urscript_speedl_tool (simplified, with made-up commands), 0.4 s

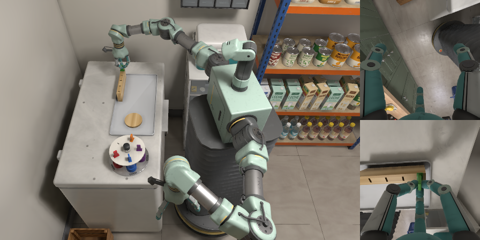R -315 1162 1303, 0 100 0, 54 0 84, 4, tips 0 -11 147, 8 5 147, -8 4 146. L 17 986 382, 0 100 0, -21 0 98, 142, tips 0 82 147, 71 -41 147, -71 -41 147. Base. Camera 1275, 3 79 61, 100 -3 0

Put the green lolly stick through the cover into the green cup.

right: speedl(in_tool([0.000, 0.001, -0.096, 0.00, 0.00, 0.00]), a=5)
right: rq_move(255)
right: set_thumb([0.000, 0.000, 0.000])
right: set_index([0.000, 0.000, 0.000])
right: set_middle([0.000, 0.000, 0.000])
left: speedl(in_tool([0.000, 0.000, 0.000, 0.00, 0.00, 0.00]), a=5)
left: rq_move(0)
left: set_thumb([0.000, 0.000, 0.000])
left: set_index([0.000, 0.000, 0.000])
left: set_middle([0.000, 0.000, 0.000])
set_base([0.000, 0.000, 0.000])
